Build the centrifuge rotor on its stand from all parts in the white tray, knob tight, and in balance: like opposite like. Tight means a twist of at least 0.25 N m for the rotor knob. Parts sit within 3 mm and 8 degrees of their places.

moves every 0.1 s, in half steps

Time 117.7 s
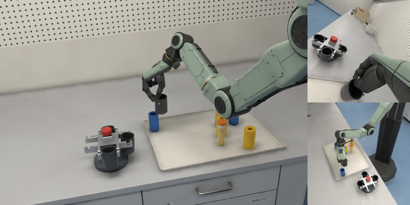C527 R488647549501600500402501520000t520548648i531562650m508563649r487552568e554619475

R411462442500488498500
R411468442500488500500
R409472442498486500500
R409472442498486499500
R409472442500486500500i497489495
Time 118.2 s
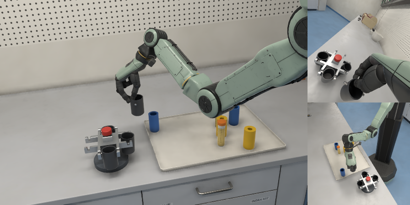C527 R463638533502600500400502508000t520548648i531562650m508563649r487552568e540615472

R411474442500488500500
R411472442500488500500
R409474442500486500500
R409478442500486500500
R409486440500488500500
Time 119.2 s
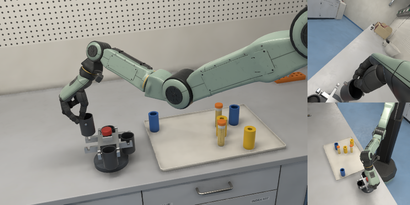C527 R418643504504600500401504485000t520548648i531562649m508563649r487552568e513599463

R490552494
R500526500
hold
hold
Ri496489495m500491496
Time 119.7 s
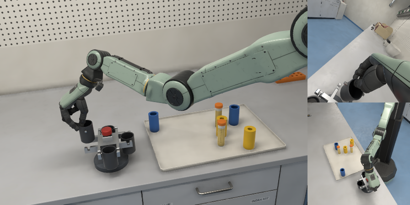C527 R418648504504600500401504485000t520548648i531562649m508563649r487552568e513600462

hold
hold
R500502500
R500518500500504498500
R500538498500508498500
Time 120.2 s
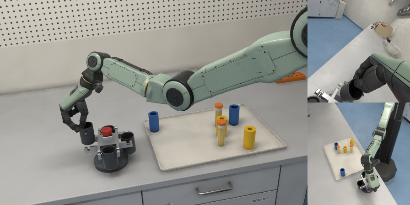C527 R417651504504600500401504487000t520547648i529562649m509563649r487552568e513600462

R500554498
R502560500500502500500
R500552500
R500542500
R500532500
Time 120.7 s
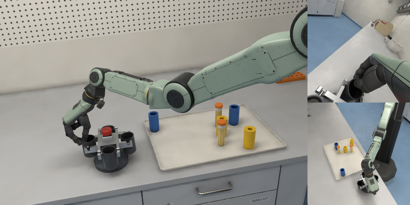C527 R418666503505600500401505489000t519547648i529562649m509562649r487552568e514601461

R502524500
R502512500
hold
hold
hold
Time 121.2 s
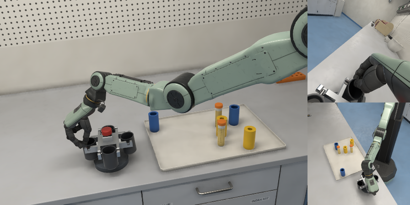C527 R418668503504600500401504489000t519548648i529562649m509563649r487552568e514602461

hold
hold
hold
hold
Rt502513495i499493497m499495497
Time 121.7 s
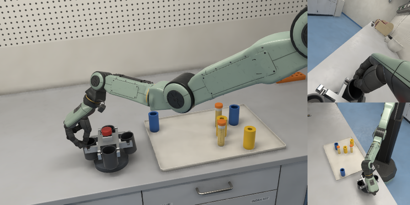C527 R418668503504600500401504489000t519547648i529562649m509563649r487552568e514602461

R500498500t500502500i500499500m500499500
Rt500499500i500501500m500501500
R500496500
R500494500t500500499i500501499m500501499
R500490500t500502500i500499500m500499500
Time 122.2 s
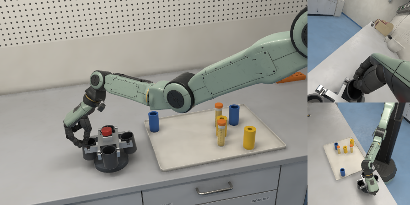C527 R418667503504600500401504489000t519545648i530564649m509564649r487552568e514601461

R500470502t500499500i500502500m500502500
R505446503500502500500t500495499i500507500m500507500r500499502
R523430517500506500500t500490499i500511500m500511500r500497507
R543432533500510500500t500488500i501513500m500513500r500497508
R561448549498514500500t500488501i501512501m499512501r500498508
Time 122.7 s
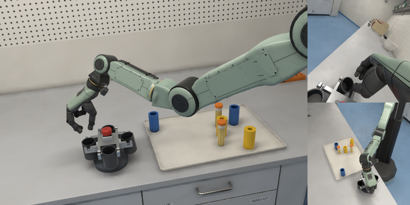C527 R424651508503600500400503495023t519534648i530576649m509577649r487549575e517605462

R576468559498518500500t500489501i501512501m499511501r500499505
R581488562500518500500t500489500i500512500m499511500r500500503
R582500564500518500500t500489500i500511500m500511500r500500502
R582506564500520500500t500493500
R582508564500520500500
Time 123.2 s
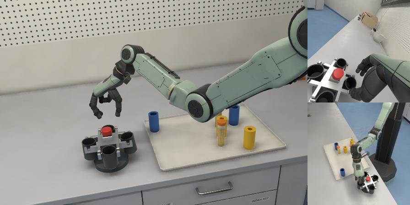C527 R444649524502600500401502511052t519520649i531592650m508592650r487549579e530614466

R581512562500518500500m500501500
R579514563500518500500
R579514563500520500500
R579514563500520500500
R579518561502518500500
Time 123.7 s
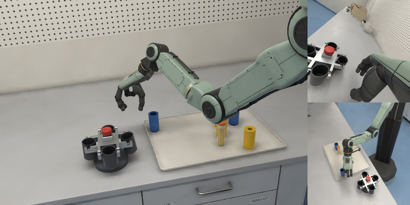C527 R468653543500600499405501531054t519519649i531592650m508593650r487549580e543619470

R579520561502518500500
R577524561502518500500
R574532556500518500500
R556536542500514500500
R533536525502508500500
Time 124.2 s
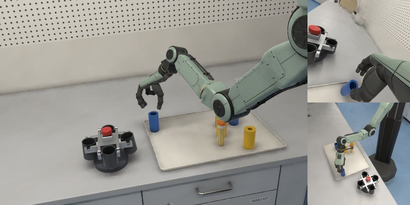C527 R486661558500600499411500545054t519519649i531592650m508593650r487549580e552620473

R515522511
hold
hold
hold
R500500500
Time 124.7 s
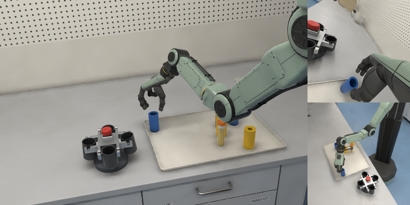C527 R487663558500600500411500545054t519519649i531592650m508593650r487549580e553621473

hold
hold
R498518500
R498538500t500502500i500498500m500498500
R500544500t500506500i500495500m500495500
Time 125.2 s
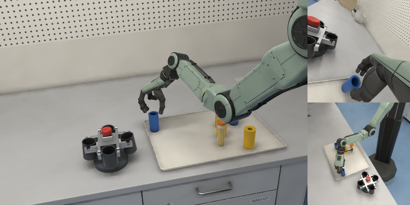C527 R487669558500600500411500545053t519520649i531591650m508592650r487549580e553621472

R500538500i500495500m500495500
R500522500t500505500i500495500m500495500
Rt500504500i500495500m500495500
Rt500504500i500495500m500495500
Rt500499500i500495500m500495500
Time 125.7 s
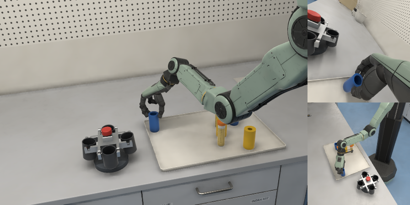C527 R487672559500600500411500545040t519525649i531584650m508585650r487549580e553622472

Rt501505499i500498499m500498499
Rt501513498i499495499m500496498r500500497
Rt502522495i499493498m500493497r500500496
Rt502521495i499491498m500491497
Rt502521495i499489498m500489497r500500497
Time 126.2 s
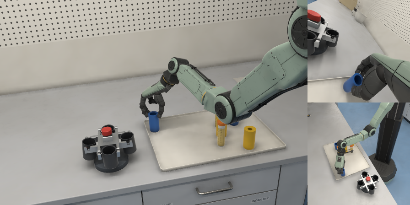C527 R487673559500600500411500545037t520528648i531584650m508584650r487549576e553622472

Rr500500497
R500480498m499489497r500500497
R499452496r500501497
R490424492i498489497r500501497
R480404484
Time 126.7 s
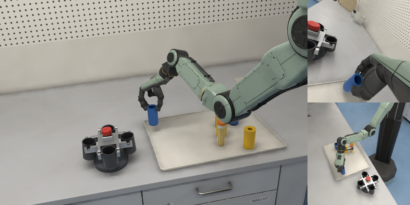C527 R486661557500600501411500545037t519527649i531583650m508584650r487550571e553621472

R466400471r500501497
R453408460
R440422451
R430436441t501521495r500501498
R425450436
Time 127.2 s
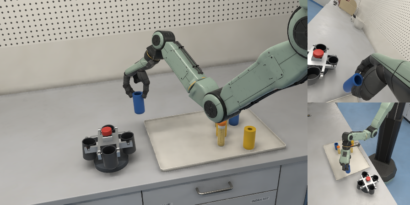C527 R471639544500600501411500545037t519527649i531583650m508584650r487551568e544619471

R422460433
R419468431
R419476429
R418480427
R419482429
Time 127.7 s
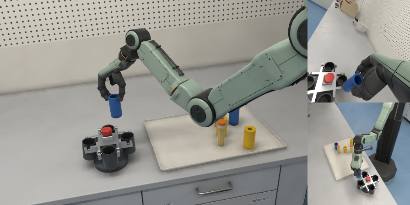C527 R449632525501600500411500545037t519527649i531583650m508584650r487551567e532617463

R417488430
R416494428
R419512429
R424532434
R443546452500500502500
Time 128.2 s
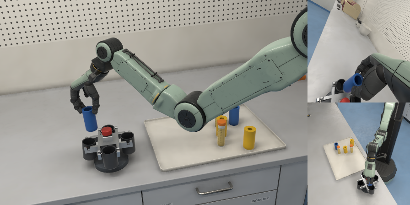C527 R427635506501600500411501545037t519527649i531583650m508584650r487551567e521614454

R469554475
R489544490
hold
hold
R502500500
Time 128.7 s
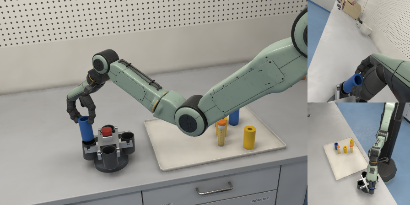C527 R424642504500600500411500545037t519527649i531583650m508584650r487551567e521616451

hold
hold
hold
hold
hold
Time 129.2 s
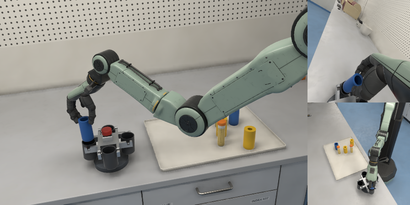C527 R424643504500600500411500545037t519527649i531583650m508584650r487551567e521616451

R500510500
R498522500
R498530500500500502500
R498532500
R502542500
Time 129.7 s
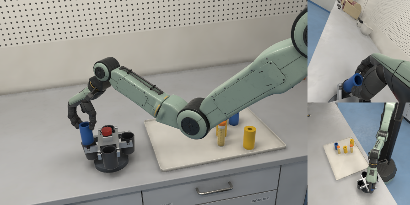C527 R424650504499600500411499545037t519527649i531583650m508584650r487551567e522618450

R502550500
R502552500
R502548500
R502536500
R502524500
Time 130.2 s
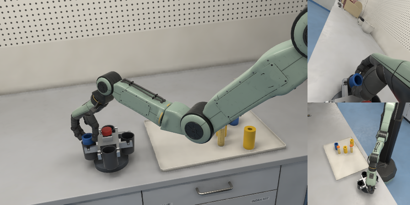C527 R424662504499600500411499545037t519527649i531583650m508584650r487551567e525620449

R500510500
hold
hold
hold
hold
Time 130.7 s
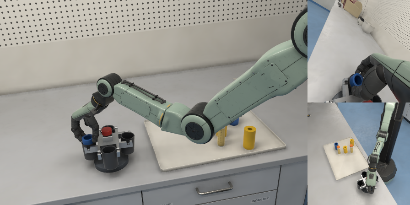C527 R424663504499600501411499545037t519527649i531583650m508584650r487551567e525621448

Rt501514497i499493498m500493497
R500498500t500504499i500498499m500498499
Rt500499500i500501500m500501500
R500496500
R500494500i500501500m500501500
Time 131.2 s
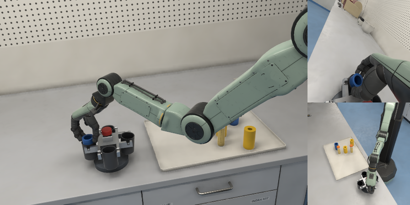C527 R424663504499600501411499545041t519525649i531585650m508585650r487551567e525621448

R500488500t500499500i500501500m500501500
R502466501t500497500i500503500m500503500
R507442502t500493500i500507500m500507500r500499504
R530430511t501495500i500507500r500497507
R559432521500502498500r500498509
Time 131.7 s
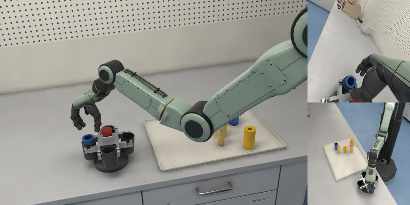C527 R428650506499600501411498546053t519520649i531592650m508592650r487549572e525620450

R581448529r500499507
R595470536r500500505
R602488539500502498500r500500503
R602498539r500500502
R600506537
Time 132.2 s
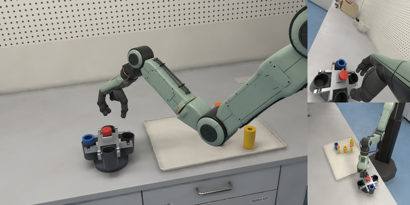C527 R454643516499600502412498547055t520519649i531593650m508593650r487549579e537627452

R602510537498502499500
R602512537
R602512539
R602512539500502498500
R602512537
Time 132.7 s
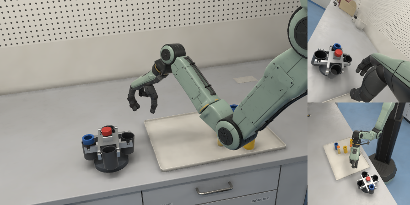C527 R482646526499600501413498548055t520519649i531593650m508593650r487549579e552633454

R602510537500502498500
R600510537
R600510537500502498500
R600512537
R599510535500502498500
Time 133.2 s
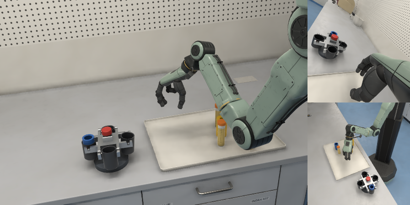C527 R507649535499600501413499549055t520519649i531593650m508593650r487549579e565636455

R600510537
R600510537500502498500
R600510537
R600510537500502498500
R600508537
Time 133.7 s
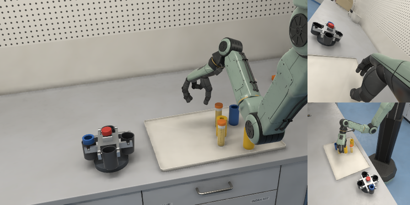C527 R538652546499600501414499551055t520519649i531593650m508593650r487549579e575635459

R599510535500502498500
R599512535
R599514535500502500500
R597516536
R595522536500502498500
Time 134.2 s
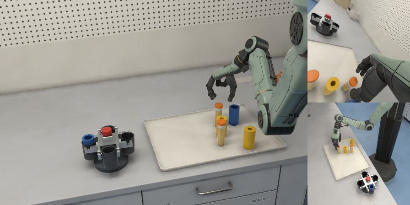C527 R565656556499600500415499552055t520519649i531593650m508593650r487549579e586632465

R591528535
R570534526500502498500
R545536516
R520522507
R504506501
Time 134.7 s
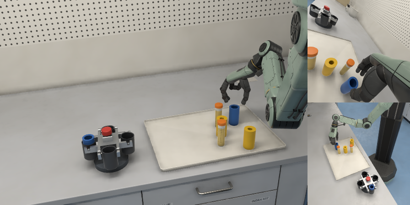C527 R579663561500600500415500553055t520519649i531593650m508593650r487549579e593629468

hold
hold
hold
hold
hold
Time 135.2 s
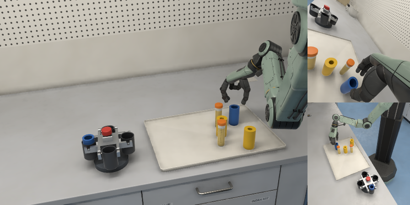C527 R579663561500600500415500553055t520519649i531593650m508593650r487549579e593629468

R498518500
R498538500t500502500i500498500m500498500
R500544498t500505500i500495500m500495500
R500538498t500505500m500495500
R500522498t500505500i500495500m500495500
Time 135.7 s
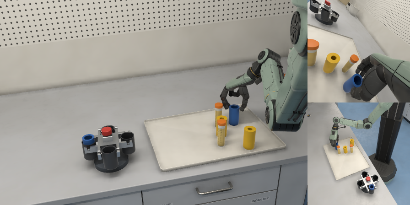C527 R579672561500600500415500553046t520523649i531588650m508588650r487549579e593630467

R500506500t500504500i500495500m500495500
Rt500504500i500495500m500495500
Rt500504500i500495500m500495500
Rt500501500i500499500m500499500
Rt500508498i499497499m500497498r500500499
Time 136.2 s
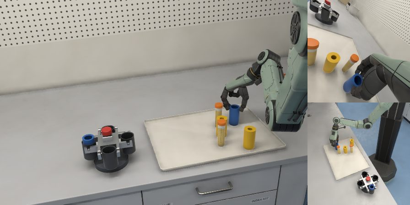C527 R579672561500600500415500553040t520525649i531584650m508584650r487549579e593630466

Rt501517496i499493498m500493497r500500496
Rt501521495i499490498m500491497
Ri499490498m500491497r500500496
Rt501520496i498489498m500490497r500500497
R500492500r500500497
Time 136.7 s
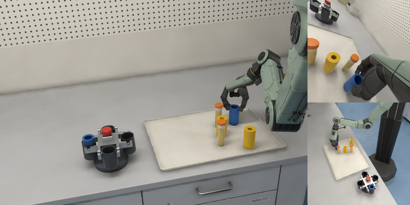C527 R579672561500600500415500553037t520528648i531584650m508583650r487549574e593631466

R500466498r500501497
R498436499
R493410496r500501497
R487398489
R477396481r500501497
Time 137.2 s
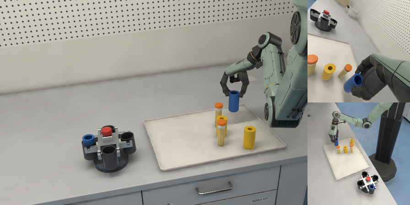C527 R577651560500600501415500553037t520528649i531584650m508583650r487550570e593629469

R464404472
R449420459
R434438448
R423466437
R415488432
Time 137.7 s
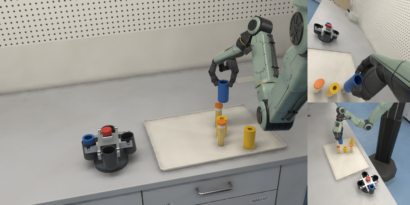C527 R560635546501600501415500553037t520528649i531584650m508583650r487551568e586630468

R411500433
R408504436
R407504441
R406504445
R405504447
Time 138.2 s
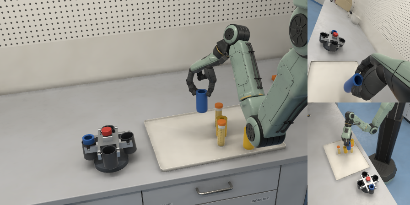C527 R534636530501600500415500553037t520528649i531584650m508583650r487551568e575636457

R404504452500500502500
R401504457
R399504459
R396506464
R397506468
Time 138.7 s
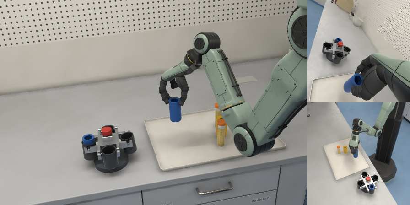C527 R507637518501600500415500553037t520528649i531584650m508583650r487551568e564638450

R396504472
R393502477
R392502481
R393504483
R393508485
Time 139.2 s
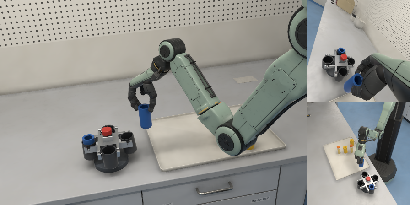C527 R477639512501600500415501553037t520528649i531584650m508583650r487551568e551634449

R400512486
R419516489
R445518493
R474512496
hold
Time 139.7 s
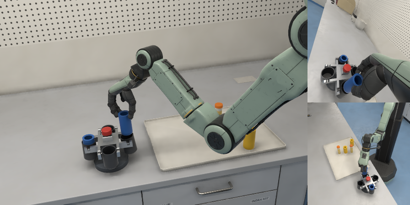C527 R461643510500600500415500553037t520528649i531584650m508583650r487551568e542631448

hold
hold
hold
hold
hold
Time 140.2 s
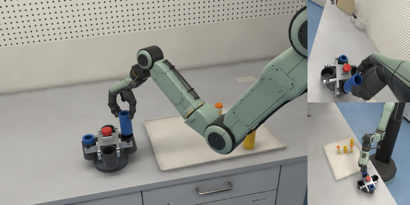C527 R461643510500600500415500553037t520528649i531584650m508583650r487551568e543632448

hold
R498512500498500500500
R498524500497500503500
R498530500
R500530500
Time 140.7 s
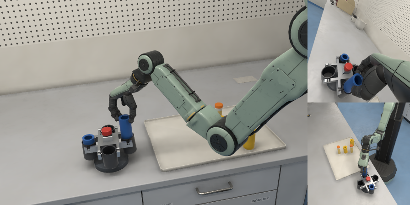C527 R461648510499600499415500553037t520528649i531584650m508583650r487551568e544633447

R502540500
R502550500
R501554498
R500548498
R500536500
